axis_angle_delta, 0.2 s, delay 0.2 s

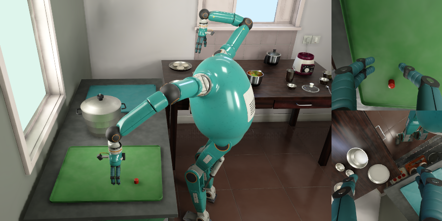R 244 -366 331, 0 0 -100, 0 100 0, 126, tips 0 -75 146, 12 74 147, -12 74 147. L 209 774 54, -3 4 -100, 45 -89 -5, 52, tips 0 35 145, 12 -34 146, -12 -35 146. Base. Camera -455 1641 1046, 38 -78 -51, -89 -45 2

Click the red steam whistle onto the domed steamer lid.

right position: 0.0 0.1 0.0
left position: 0.0 0.0 -0.1; rotation: -0.40 0.90 -0.19 0.1; gripper: 5.3; thumb: 0.0 0.0 0.0; index: 0.0 0.0 0.0; middle: 0.0 0.0 0.0
base: 3.4 -4.7 6.7
